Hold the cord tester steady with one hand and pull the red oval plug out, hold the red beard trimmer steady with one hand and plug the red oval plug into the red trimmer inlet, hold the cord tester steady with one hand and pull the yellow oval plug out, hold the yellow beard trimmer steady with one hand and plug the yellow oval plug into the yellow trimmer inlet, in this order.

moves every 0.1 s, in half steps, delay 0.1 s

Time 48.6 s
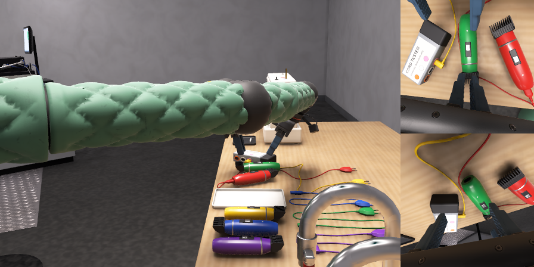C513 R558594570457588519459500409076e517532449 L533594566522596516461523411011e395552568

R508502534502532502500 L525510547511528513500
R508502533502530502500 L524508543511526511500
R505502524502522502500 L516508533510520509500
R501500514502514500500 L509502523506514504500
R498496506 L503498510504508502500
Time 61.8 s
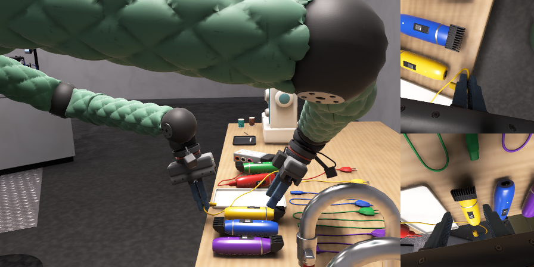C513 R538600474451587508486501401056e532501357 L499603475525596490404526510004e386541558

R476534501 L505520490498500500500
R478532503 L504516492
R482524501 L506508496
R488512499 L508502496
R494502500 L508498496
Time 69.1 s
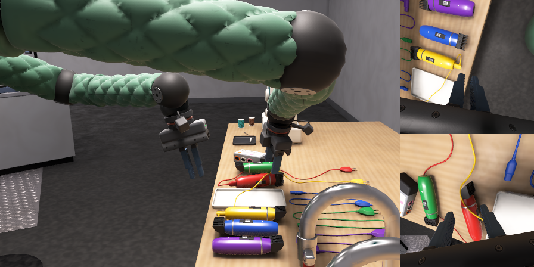C513 R550594529492593537518537409047e533503390 L495580474525596492404526510011e388530563

R496496500
R494506502 L498498500
R492522504
R490534507
R491538514502498498500
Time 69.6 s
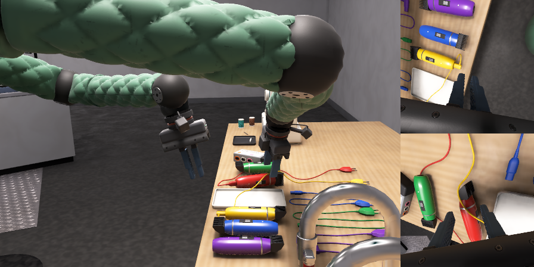C513 R549599530492593536518537409047e533505391 L495580474525596492404526510011e388531563

R493536516
R493530512500500500500
R496520508 L496496500
R496506506
R496498502
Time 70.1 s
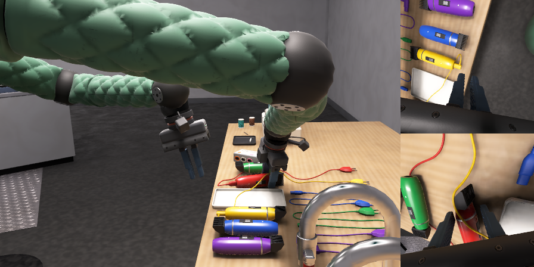C513 R548607533492593537519538409047e531510395 L495580474525596492404526510011e388531563

hold
R498496500500500500460
R498496500500500500460
R496496500500500498460
R496498498500500498464
hold
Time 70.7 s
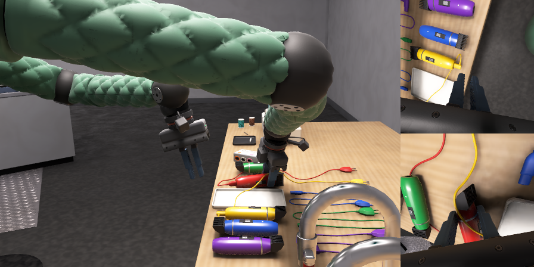C513 R548607533493593537519538409036e531510395 L495580474525596492404526510011e388530563

R498498500
R498496500498500500500
R498490500494500500500
R498488500490500497500
R498488502488500497500
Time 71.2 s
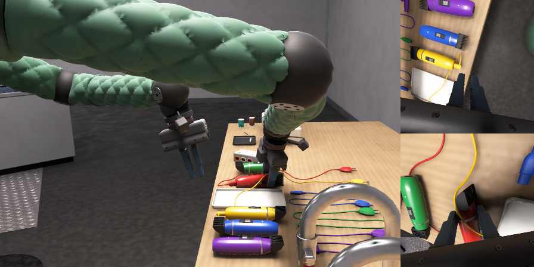C513 R548607533493594535519535408036e531508397 L495580474525596492404526510011e388531563

R496492500484500497500
R496494500478500495500
R496494502474500495500
R498492502472500494500e488486577
R496496500470500494500e484490577
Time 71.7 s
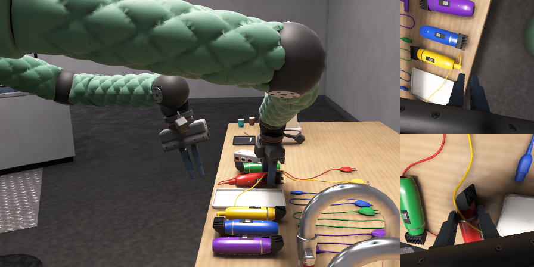C513 R548606533496599516520517403036e530504409 L495580474525596492404526510011e388531563

R496492500470500492500
R498496500472500492500
R498494500472500494500
R496494500472500494500
R496494500470502492500
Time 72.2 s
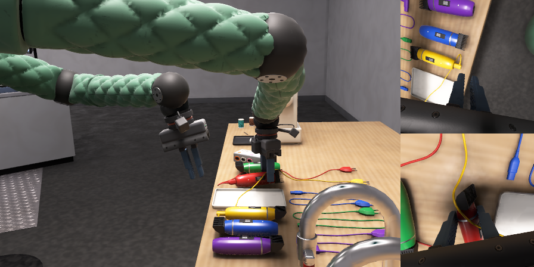C513 R548606533502599489520489403036e526501425 L495580474525596492404526510011e388530563

R496494502472502492500
R496494502474500495500
R498496500480500497500
R498498500488500497500
R498500500492500498500
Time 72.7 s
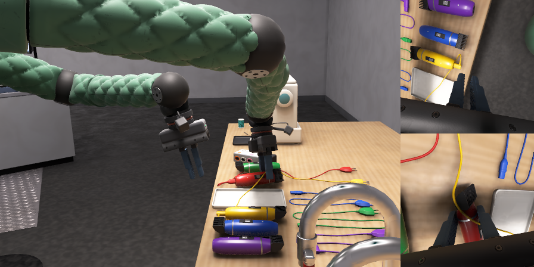C513 R548606533507594467519466408036e521501438 L495580474525596492404526510011e388530563

R496500500494500498500
R496500500
R498498500498500500500
R498498500498500500511
hold
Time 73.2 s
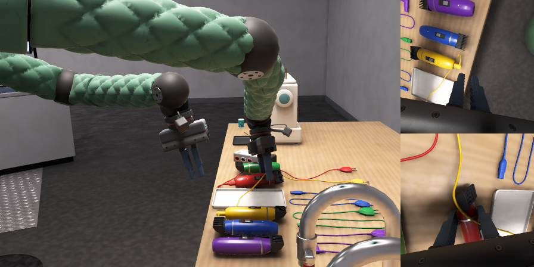C513 R548607534508593463518463409036e520502440 L495580474525596492404526510011e388530563

hold
hold
R496484504
R495466510
R493454514506500500500
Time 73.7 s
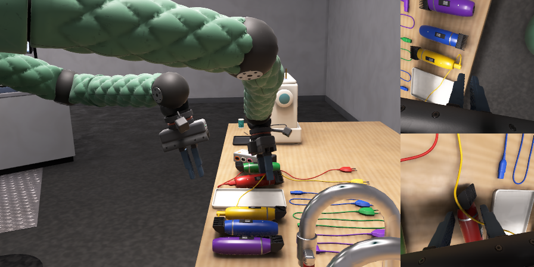C513 R548605534508593463518462409047e520500441 L495580474525596492404526510011e388530563

R493452512516500503500
R498458504526500505500
R500474494530500506500
R501486490532500508500
R499490488534500508500
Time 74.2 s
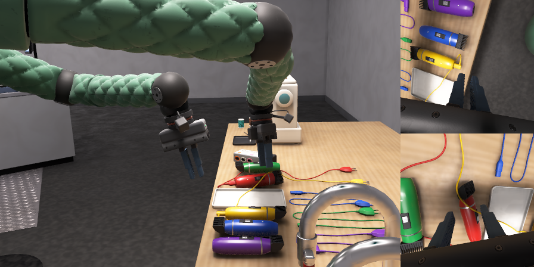C513 R548596535504598482520482404047e527496425 L495580474525596492404526510011e388530563

R499492490534500508500
R501494490532500508500
R499496488532500506500
R499498488534500506500
R501498488532500508500
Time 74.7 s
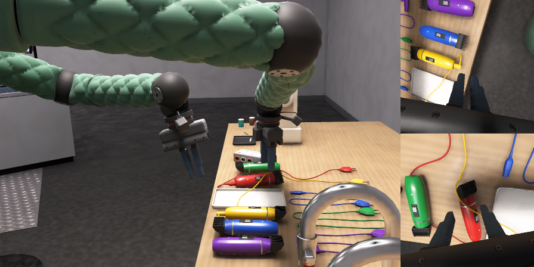C513 R548595533498599513520513403047e532499404 L495580474525596492404526510011e388531563

R501498488530500508500e503524452
R499498490524500505500e500522464
hold
hold
R498496502
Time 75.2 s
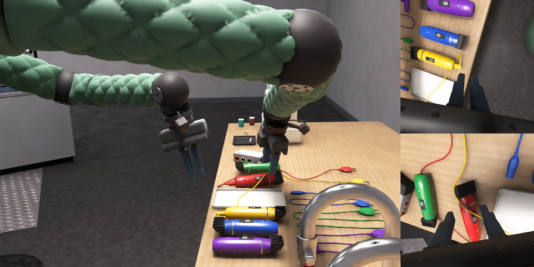C513 R548596530493594532519533407047e533502394 L495580474525596492404526510011e388530563

hold
R498496498
hold
R498496498
R498496498
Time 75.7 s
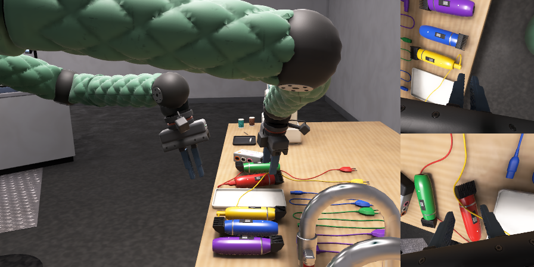C513 R549596530493594532519533407047e533502394 L495580474525596492404526510011e388530563

hold
hold
R498496498506500500500
R498496496510500501500
R498496496508500500500
hold
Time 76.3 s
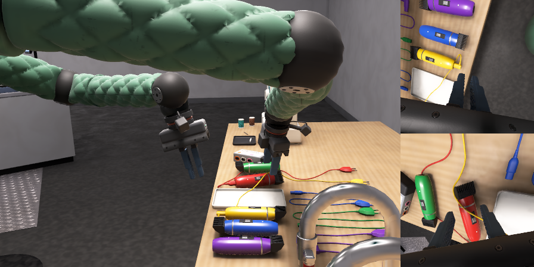C513 R549596530493593536519537409047e533503390 L495580474525596492404526510011e388530563

hold
hold
hold
hold
R496496500
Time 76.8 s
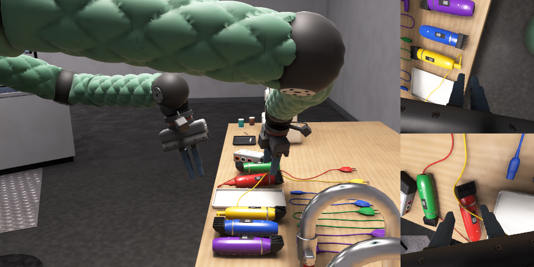C513 R549596530493593537519538409047e533503390 L495580474525596492404526510011e388530564

hold
hold
hold
R494512504
R491526510502500500500
R491536514
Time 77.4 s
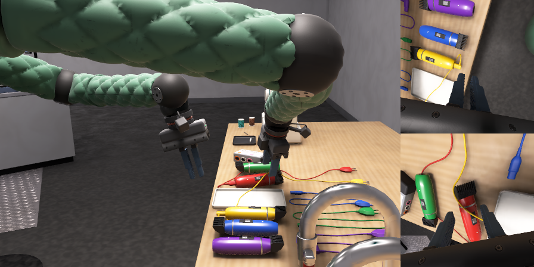C513 R548599531492592537519538409047e533505392 L495580474525596492404526510011e388530563

R493534516500502500500
R493530514
R493522510
R496512506
hold
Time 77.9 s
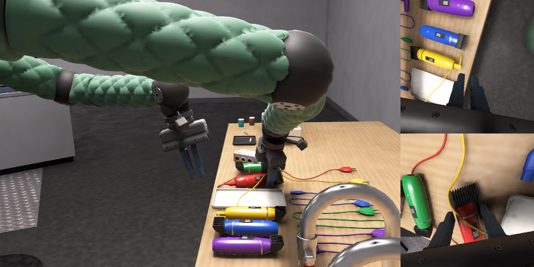C513 R547607534492592537518538409047e531510396 L495580474525596492404526510011e388530563

hold
R498496500500500500460
R498496500500500500460
R496496500500500500460
R496496498500500498461
hold
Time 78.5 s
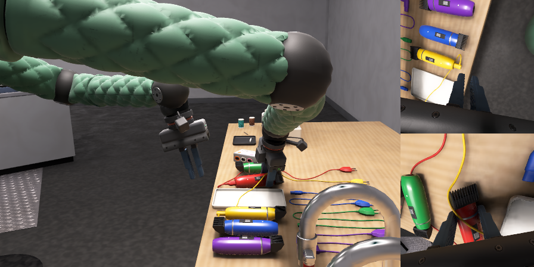C513 R547607534492592538518538409038e531510396 L495580474525596492404526510011e388530563

R498494500498500500500
R498490500494500500500
R498490500492500498500
R498492500490502497500
R496494498484502497500
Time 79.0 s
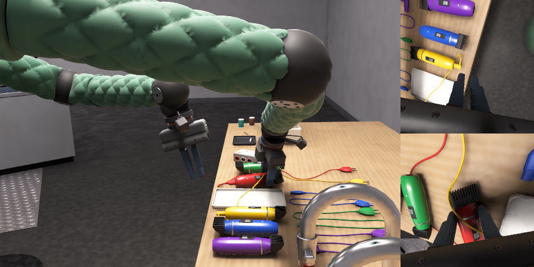C513 R547607534494594533518534408038e531508399 L495580474525596492404526510011e388530563

R496494496478502497500
R498494498476502495500
R498494498474502495500
R496496496470502494500
R498494496470502494500
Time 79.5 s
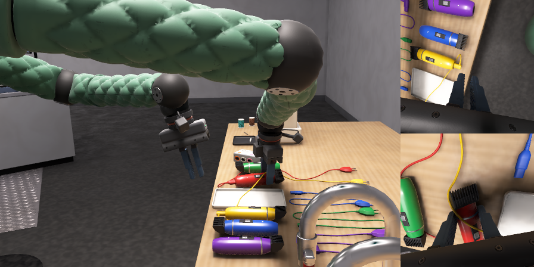C513 R547607533498599513517513402038e530504411 L495580474525596492404526510011e388530563

R498494496472502494500
R498494498472502494500e478498575
R498494496472502496500
R496494498472502496500
R496496496472502494500
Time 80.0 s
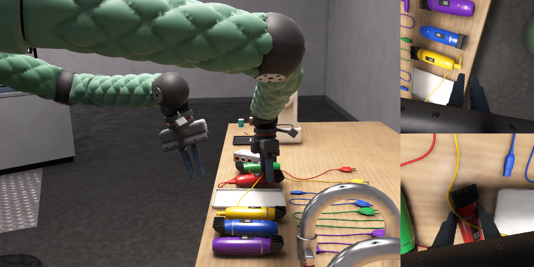C513 R548606532502599486515485402038e526501426 L495580474525596492404526510011e388530563

R496494498472502494500
R498496498478502497500
R498496500484502497500
R498496498490500497500
R496496498492500498500
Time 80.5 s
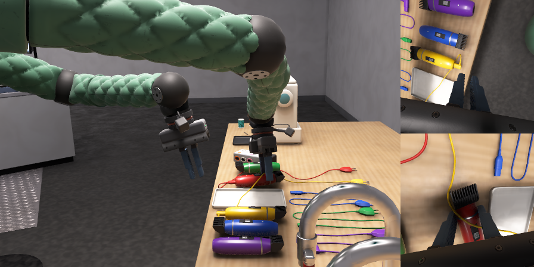C513 R548607532505594466513465407038e522501437 L495580474525596492404526510011e388530563

R496498500494500500500
R496500500496500500500
R498500500
R498498498500500500510
R498496498500500500509
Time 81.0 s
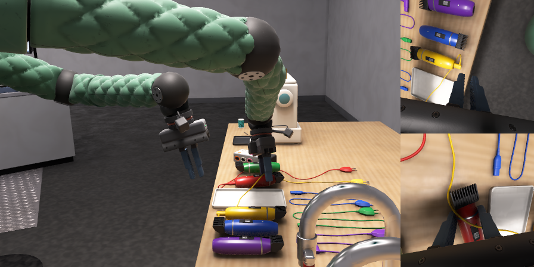C513 R547608532505592462512462408038e520502439 L495580474525596492404526510011e388530563

hold
hold
R496492502
R495474510
R495452516
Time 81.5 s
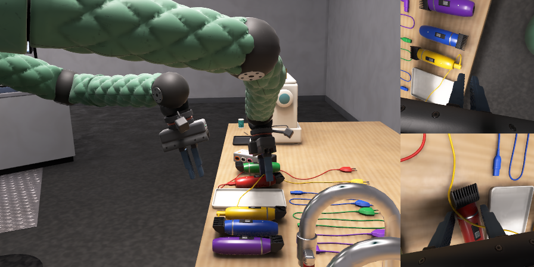C513 R547607532505592462512462408047e520501439 L495580474525596492404526510011e388530563

R489428513508500500500
R482414505516500503500
R476408491524500503500
R473418482528500504500
R479434481526500503500e525476441
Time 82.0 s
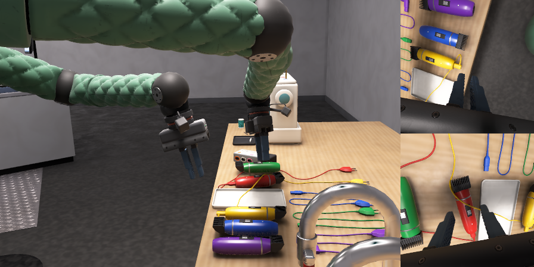C513 R544586533504597476513475404047e528489424 L495580474525596492404526510011e388530563

R485458489516500505500
R490478497508500502500
hold
hold
hold
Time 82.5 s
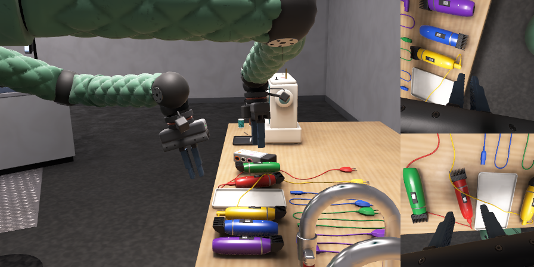C513 R541579532502599487514486402047e531486417 L495580475525596492404526510011e388531564

R498494496
hold
hold
R498496500
hold
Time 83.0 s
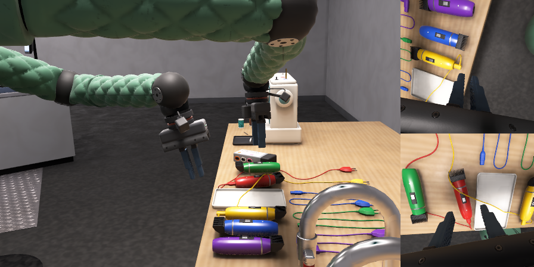C513 R541579531502599487514486402047e531486417 L495580474525596492404526510011e388531564

hold
hold
hold
hold
hold
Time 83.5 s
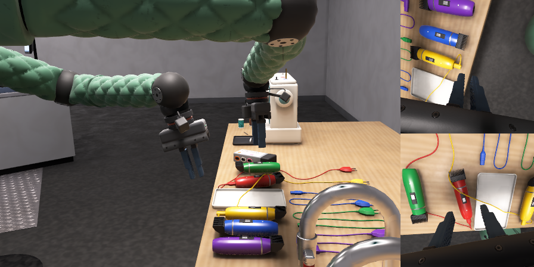C513 R541579531502599487514486402047e531486417 L495580474525596492404526510011e388531564

hold
hold
hold
hold
hold
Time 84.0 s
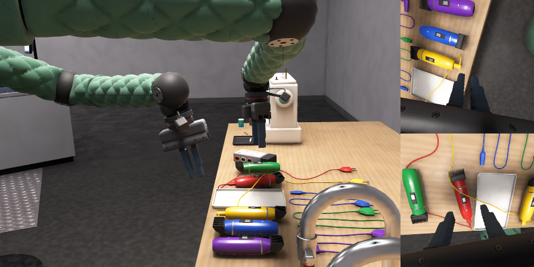C513 R541579531502599487514486402047e531486417 L495580474525596492404526510011e388531564

done
